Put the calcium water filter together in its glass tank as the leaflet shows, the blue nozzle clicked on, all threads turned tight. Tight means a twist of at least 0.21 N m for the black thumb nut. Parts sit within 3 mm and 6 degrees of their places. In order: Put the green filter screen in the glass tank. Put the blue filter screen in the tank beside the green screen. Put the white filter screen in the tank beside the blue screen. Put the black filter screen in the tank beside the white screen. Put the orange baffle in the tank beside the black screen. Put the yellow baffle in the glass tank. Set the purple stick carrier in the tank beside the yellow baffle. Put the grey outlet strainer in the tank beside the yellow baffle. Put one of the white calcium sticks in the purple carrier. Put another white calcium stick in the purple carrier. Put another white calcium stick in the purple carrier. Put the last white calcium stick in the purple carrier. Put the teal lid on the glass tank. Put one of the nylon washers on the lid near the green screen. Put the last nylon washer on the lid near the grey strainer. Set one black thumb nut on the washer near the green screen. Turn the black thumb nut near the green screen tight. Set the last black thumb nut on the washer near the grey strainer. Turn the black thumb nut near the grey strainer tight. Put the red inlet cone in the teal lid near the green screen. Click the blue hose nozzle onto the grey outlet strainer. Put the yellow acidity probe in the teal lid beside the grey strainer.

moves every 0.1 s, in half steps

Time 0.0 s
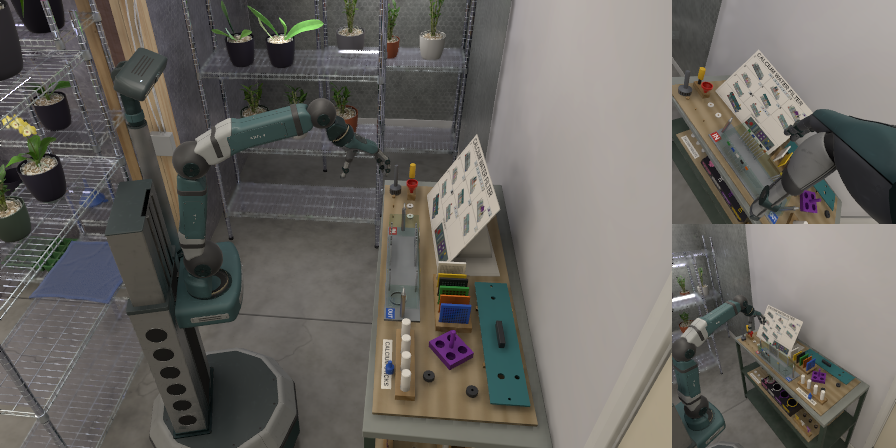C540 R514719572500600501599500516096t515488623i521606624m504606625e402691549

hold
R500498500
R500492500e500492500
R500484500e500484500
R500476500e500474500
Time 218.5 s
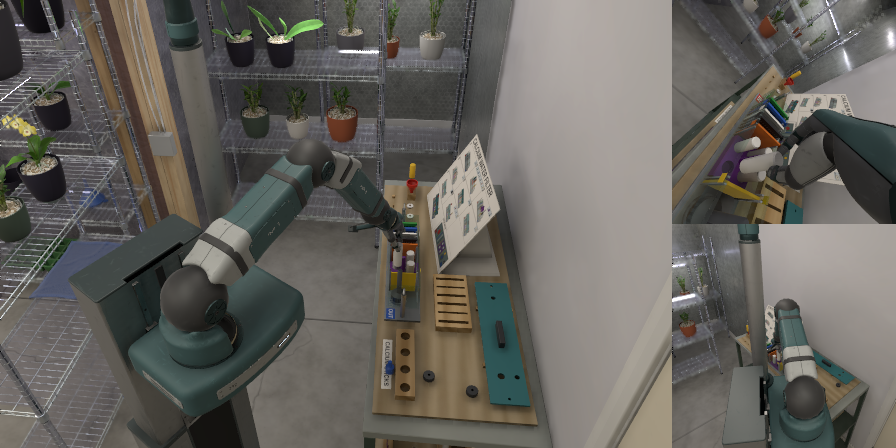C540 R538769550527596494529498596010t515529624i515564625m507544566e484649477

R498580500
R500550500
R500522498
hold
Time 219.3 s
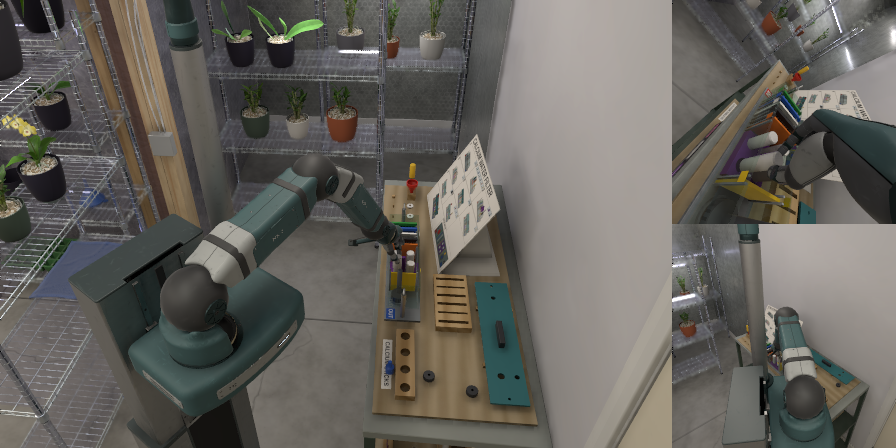C540 R538778550528596494529498596010t515529624i515564625m507544566e486659479

hold
R498502500502504502500
R496504500504506502500
R496506498504504502500
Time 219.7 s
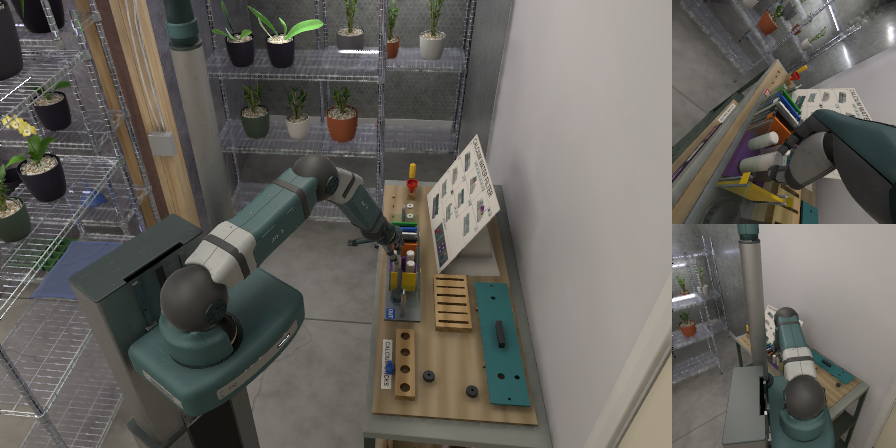C540 R538778550526596495531496595010t515529624i515564625m507544566e486659479

R498508498
R500512500
R500512500
R500508500
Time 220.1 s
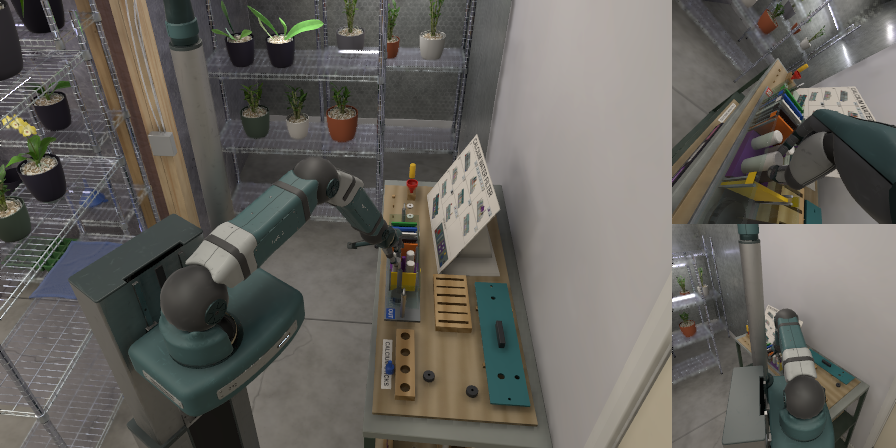C540 R538781550526596495531496595010t515529624i515564625m507544566e486661480

hold
hold
hold
R500510500
R500518500t501504499i500497499
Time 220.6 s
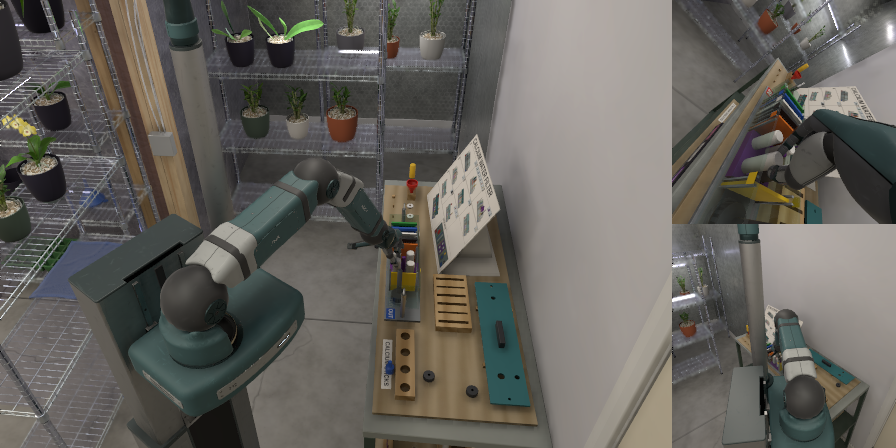C540 R538782550526596495531496595010t515529624i515564625m507544566e486662480

R500514498t500501500i500499500
R500504500t500499500i500501500
Rt500497500i500503500
hold
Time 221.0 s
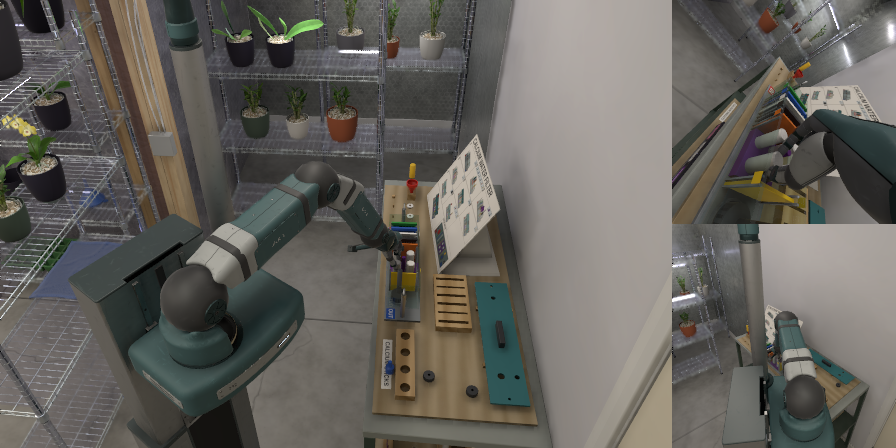C540 R538784550526596495531496595012t515528625i515566625m507544566e486664480

hold
Rm500500502
hold
hold
R500488498m500500502
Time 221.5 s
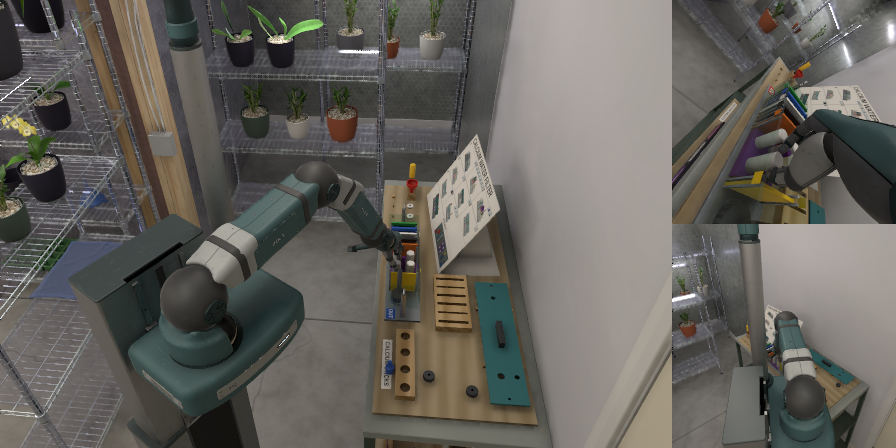C540 R538784550526596495531496595014t515526624i515568625m507544568e486664480

R500478498
R500472500m500500502
R500472500m500500502
R500470500
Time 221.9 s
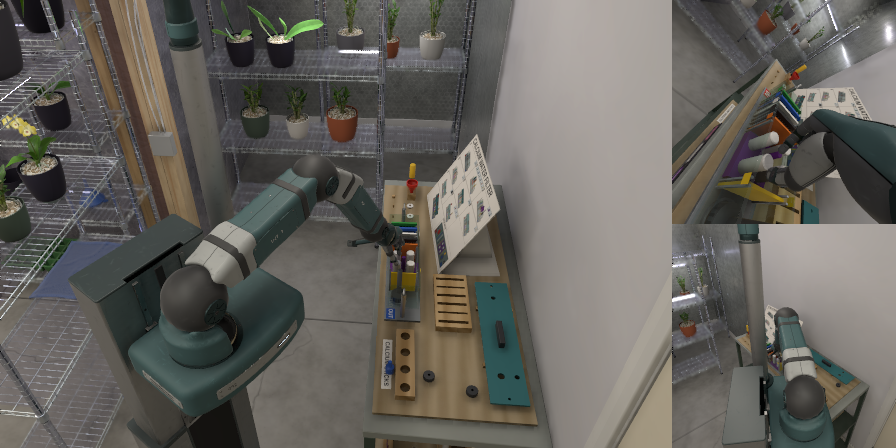C540 R538779550526596496531496595014t515526624i515568625m507544570e486659479

R500472500m499500502
R500480500m499500502
Rm500500502
Rm500500502
Rm500500502
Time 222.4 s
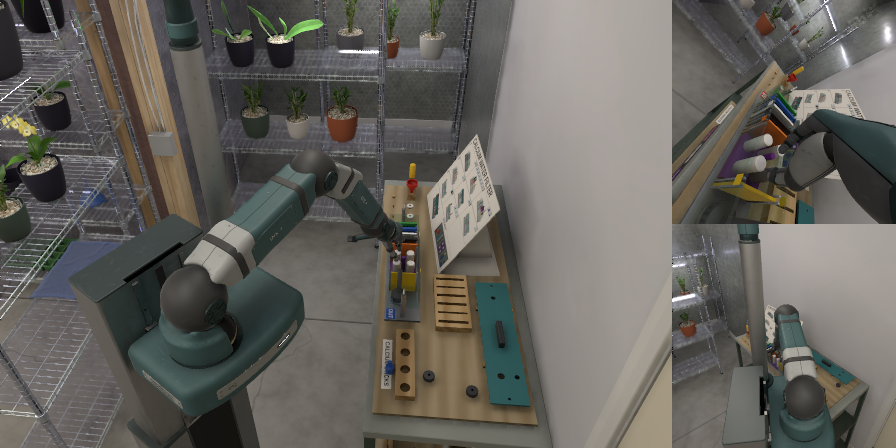C540 R538775550526596495531496595014t515526624i515568625m506544572e485656479

hold
Rt500496501i500505501m500500505
Rt500484502i500518502m499504521
Rt500471501i503529501m498525543
Rt500467498i503529498m497548545
